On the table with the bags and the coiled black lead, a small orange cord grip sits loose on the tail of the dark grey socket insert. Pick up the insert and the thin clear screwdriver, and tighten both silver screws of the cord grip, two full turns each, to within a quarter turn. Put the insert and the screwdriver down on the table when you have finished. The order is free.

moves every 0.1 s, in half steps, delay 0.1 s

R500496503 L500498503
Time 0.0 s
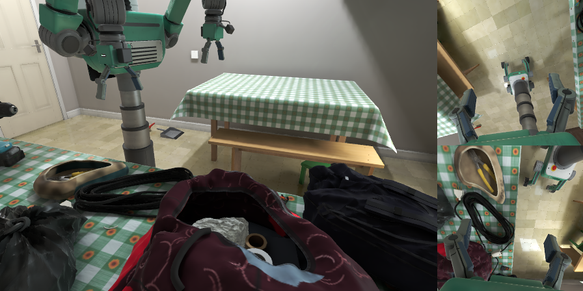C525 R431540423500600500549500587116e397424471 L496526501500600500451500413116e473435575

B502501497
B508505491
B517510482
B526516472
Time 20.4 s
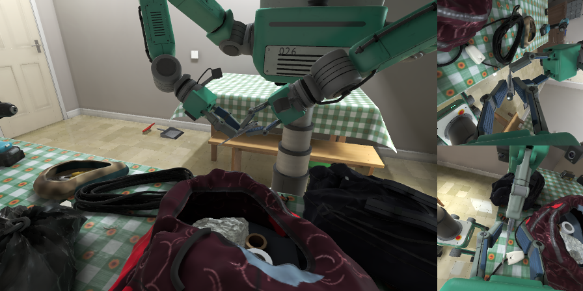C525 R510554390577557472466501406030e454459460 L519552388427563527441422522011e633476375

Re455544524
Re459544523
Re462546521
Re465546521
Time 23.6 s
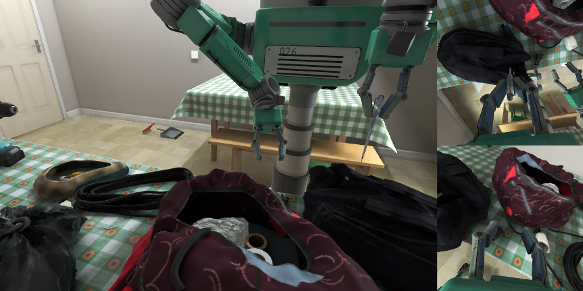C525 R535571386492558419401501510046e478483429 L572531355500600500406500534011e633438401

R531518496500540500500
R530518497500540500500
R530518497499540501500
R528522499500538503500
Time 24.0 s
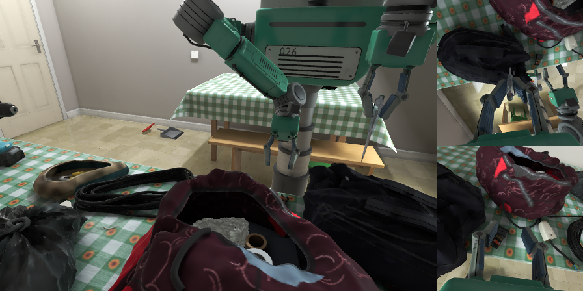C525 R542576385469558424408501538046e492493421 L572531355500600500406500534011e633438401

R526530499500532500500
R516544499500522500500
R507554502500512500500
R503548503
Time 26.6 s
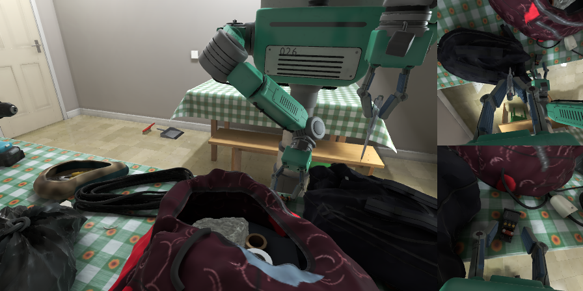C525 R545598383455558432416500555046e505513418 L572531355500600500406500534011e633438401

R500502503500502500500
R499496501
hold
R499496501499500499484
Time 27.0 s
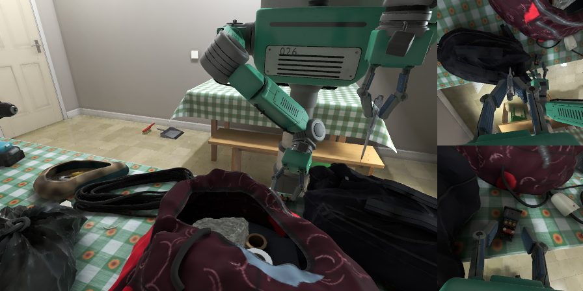C525 R545599383454558432417500556046e505514418 L572531355500600500406500534011e633438401

R497500503
R497502503500500500500
hold
R500498503
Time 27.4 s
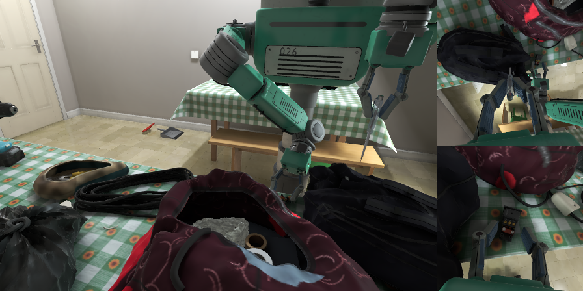C525 R545599383455558432417500556033e505514418 L572531355500600500406500534011e633438401

hold
R500498503500500500470
hold
hold
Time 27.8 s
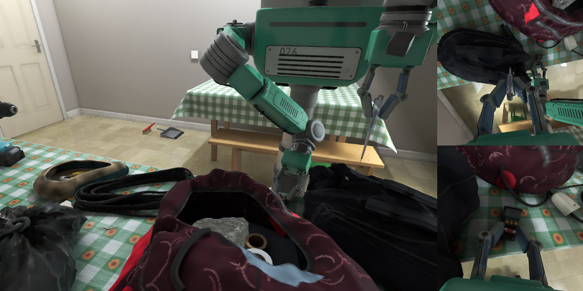C525 R545600383455558432417500556024e505514418 L572531355500600500406500534011e633438401

hold
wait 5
Le513514478
Le532526461
Le541536450
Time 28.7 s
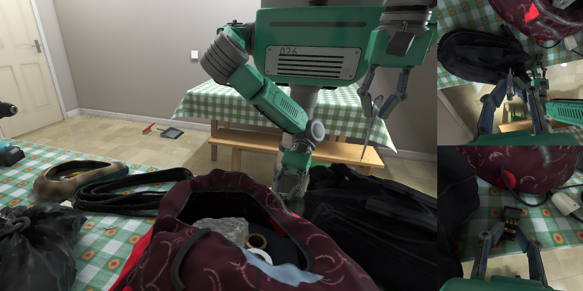C525 R545600384455558432417500556024e505514418 L572531355500600500406500534011e636440398

Le542544448
Le540548448
Le538552450
Le534556451
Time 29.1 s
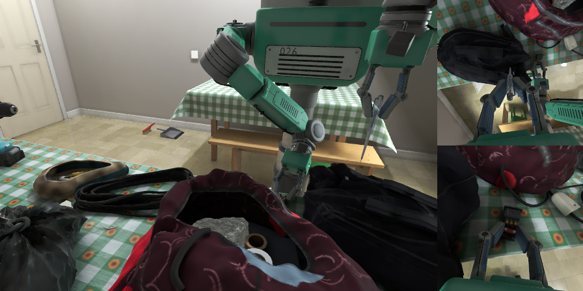C525 R545600383455558432417500556024e505514418 L572531355500600500406500534011e645448388

Le531562454
Le527566455
R499496501 L494498505e518560463
R499488501 L484498512e494538478
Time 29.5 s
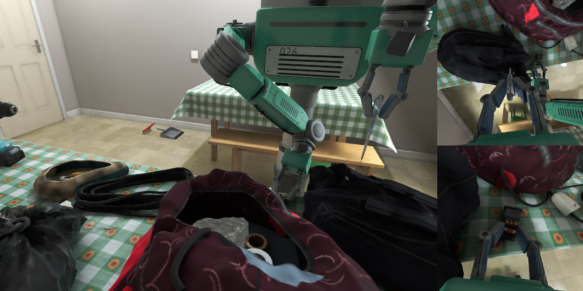C525 R545600384455558432417500556024e505514418 L572531355500600500406500534011e651460380

R499476501 L466500522e469516493
R497462503500498500500 L441502536e445504501
R496452504500496500500 L421506547e427504506
R490452504499490499500 L412508552e419506508
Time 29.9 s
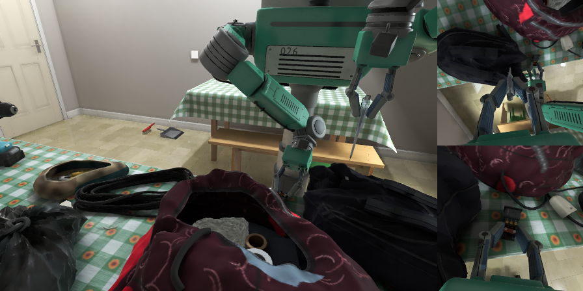C525 R545594383455558432416500555024e503509418 L564532360500600500406500534011e642461380

R486456502497482500500 L411508553e417510512
R479466500499472501500 L411506553e416512517
R476476503500466500500 L409508555e414516521
R474482504500462500500 L411506553e415518522
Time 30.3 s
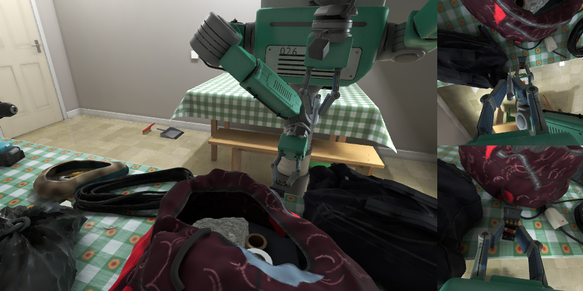C525 R542587383466557425409500541024e495500420 L545534370500600500406500534011e625463383

R474482504500460500500 L411508553e414522526
R473484503500460500500 L412510552e415526531
R473484503500462500500 L421512547e422530530
R473484503500462500500 L440518538e439536519
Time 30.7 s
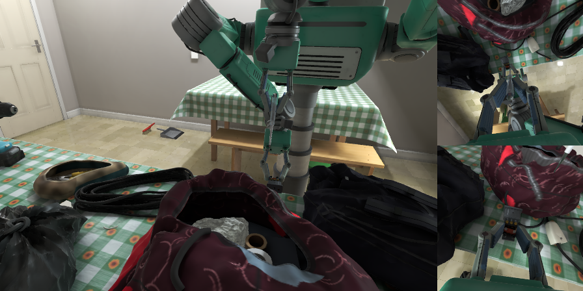C525 R536584384488557419401500514024e483491424 L526536380501600500406500534011e608467390

R474482504500460500500 L462526526e460536509
R476482503500460500500 L484532512
R476484503500460500500 L497532503
R476484503500460500500 L504526502
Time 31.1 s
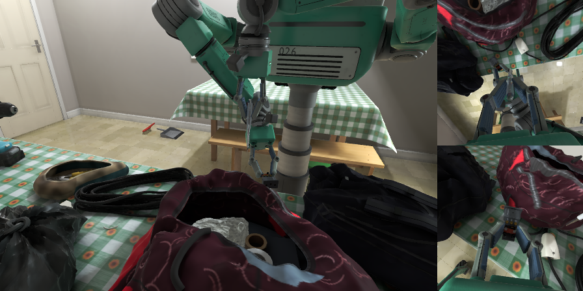C525 R530581384515557419402500482024e470483433 L518543384500600500406500534011e602472391

R477484504500462500500 L506516500
R476482503500462500500 L504506502
R476482503500460500500
R474482504500460500500
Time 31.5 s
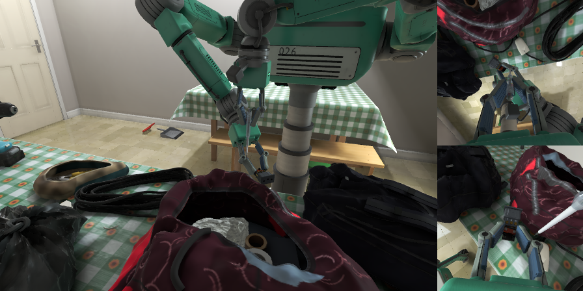C525 R525578385534557425409500459024e457480444 L519546384500600500406500534011e602473390

R476484506500462500500
R480484505500464500500
R484486503500470500500
R487490504500480500500
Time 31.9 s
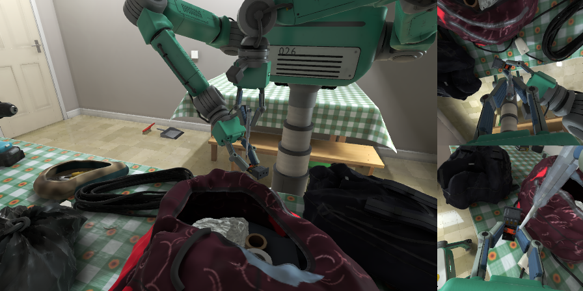C525 R520575385552557437423500437024e445483456 L519546384500600500406500534011e602473390

R491494502500488500500
hold
hold
R504496502500500500500
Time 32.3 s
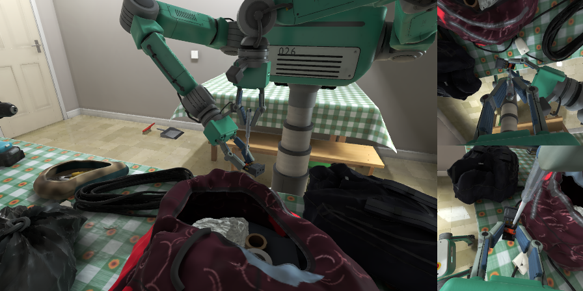C525 R518575385557557441428500431024e442486460 L519546384500600500406500534011e602473390

R504496502
hold
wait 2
R507496502 L506496500
L507496499
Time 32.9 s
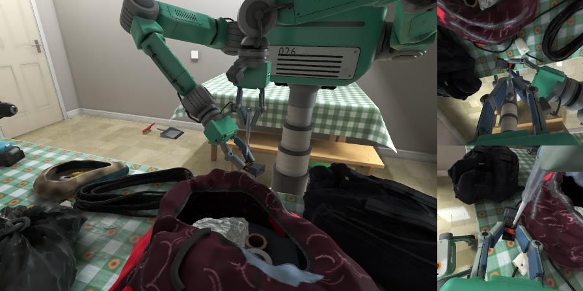C525 R518575385557557441428501431024e442486460 L519546384500600500406500534011e602473390

R506496500
hold
hold
hold
hold
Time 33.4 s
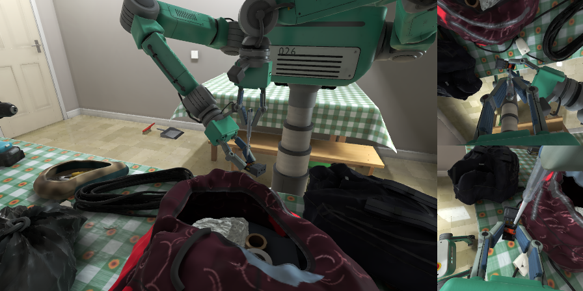C525 R519575385557557441428500431024e442486460 L519546384500600500406500534011e603473390

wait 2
L503498503500482500500
L501498501500460500500e491504505
L501498501500440500500
L501500501500426500500
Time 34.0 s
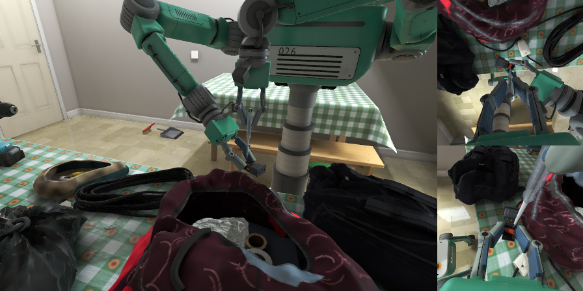C525 R519575385557557441428501431024e442486460 L519546384500600500400500509011e602472391

L500500500499420501500e489494512
L501498499499418501500
L503500500500418500500
L501500499500420500500e485496513
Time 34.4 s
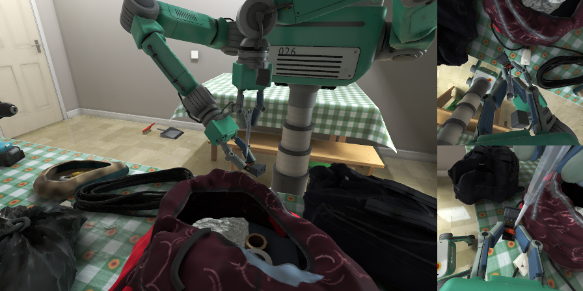C525 R519575385557557441428501431024e442486460 L519547384500600500412500453011e600469394

L500498500500420500500
R504496502500502500500 L500498500499418501500
L501500501499418501500e486496515
L501500501500422500500
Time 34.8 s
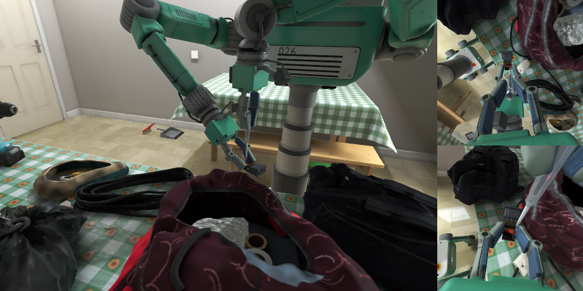C525 R519575385557557441427501431024e442486459 L518547383500600499452500412011e598466397

L503500500501432501500
L501498499500446500500
L501498501500470500500
hold
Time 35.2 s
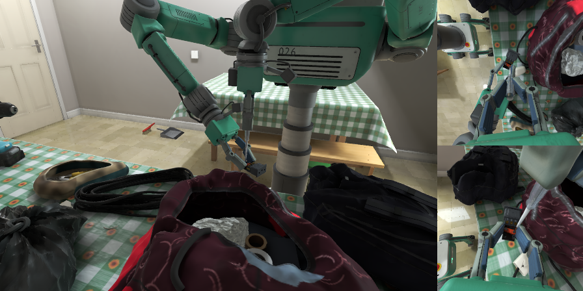C525 R519575385557557441427501431024e442486459 L518548383501600500488500401011e597465399

L504498502
L506498500499500501500
hold
hold
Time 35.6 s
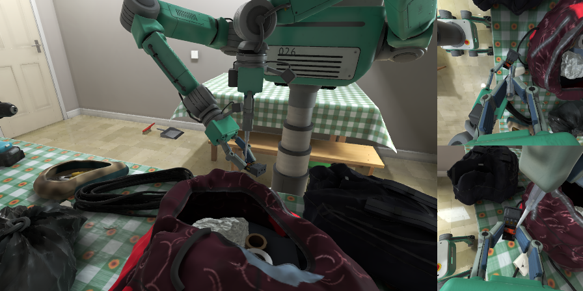C525 R519575385557557441427501431024e442486459 L518548383500600500489500401011e597465399

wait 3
L503498503
L503500503
L503502503
L503504503
hold
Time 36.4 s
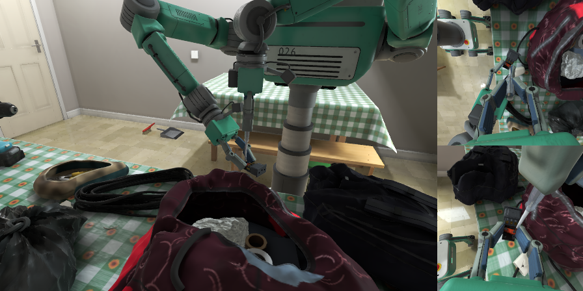C525 R519575385557557441427501431024e442486459 L518549383500600500489500401011e597465399

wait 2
L504496502
L503494503
L503496503
hold
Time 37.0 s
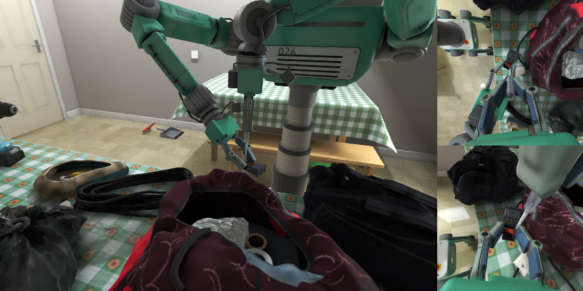C525 R519575385557557441427501431024e442486459 L518549384500600500489500401011e597465400

hold
L503498503
L504498504
hold
L504496504
hold
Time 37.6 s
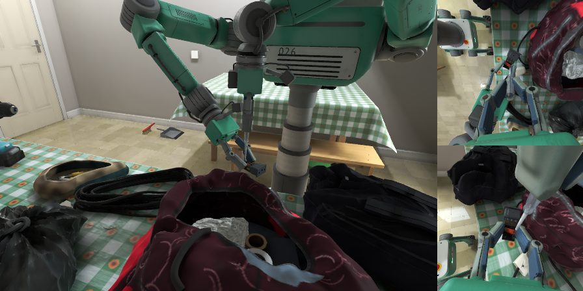C525 R519575385557557441427501431024e442486459 L518549384500600499489499401011e597464400

L504498502
L503500500
hold
hold
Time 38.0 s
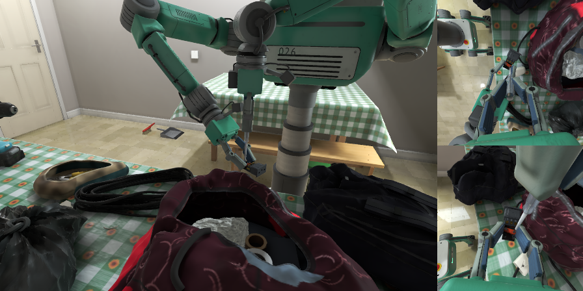C525 R519575385557557441427501431024e442486459 L518549384500600499489499401011e597465400

hold
L504498502501526499500e499520487
L504498502501554499500
L504498502501582501500
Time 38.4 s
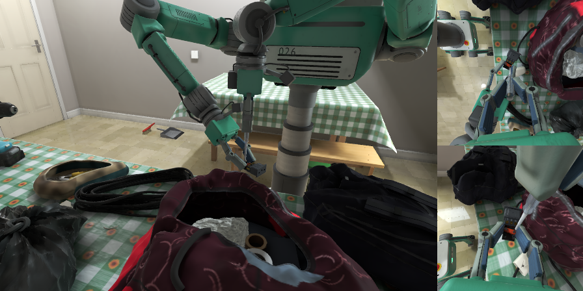C525 R519575385557557441427501431024e442486459 L518549384501600500477500403011e597466398

L504498502501600501500e507528478
L503498503500608500500
L504498502500608500500e504534478
L504498502500610500500
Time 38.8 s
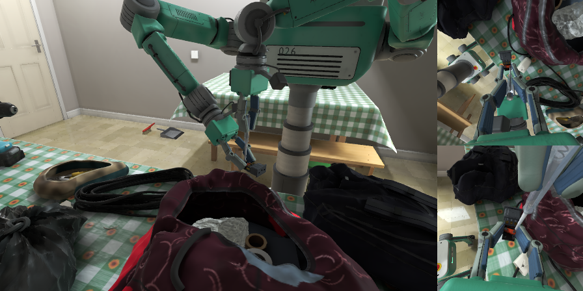C525 R519575385556557441427501431024e442486459 L518549384500600499414500449011e599470394

L504498502500610500500
L504498502501610499500e502532485
L503498500501610499500
L503498500501608501500e499532484
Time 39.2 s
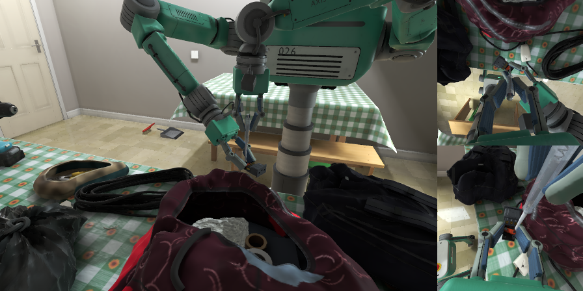C525 R519575385557557441427501431024e442486459 L518549384501600500403501524011e601475391

L503498500501610501500
L504498502500610500500e501528489
L501498501500610500500
L501498501500608500500
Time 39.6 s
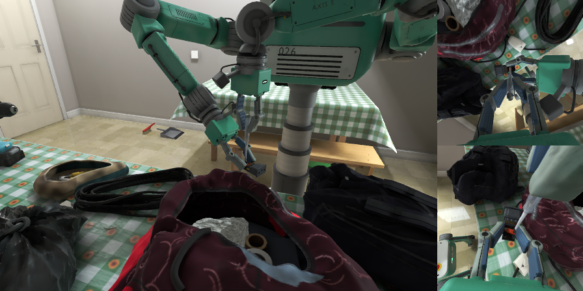C525 R519575385557557441427501431024e442486459 L518549384501600500441500580011e602479388

L501498501501608501500e499526493
L503498503501610501500
L504498502501610501500e499526493
R503496500 L501498501501610501500
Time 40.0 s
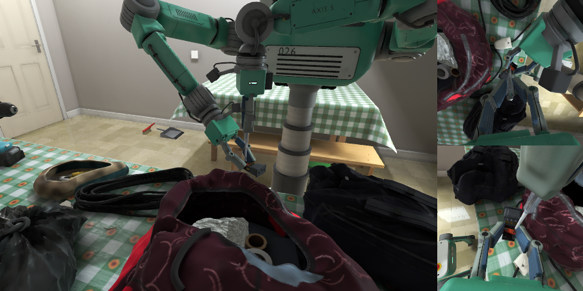C525 R519575385557557441427501431024e442486459 L518549383501600500515500599011e602483387

L501498501501610501500e496524496
L501496501500610500500
L503498503500610500500e497522497
L503498503501610501500
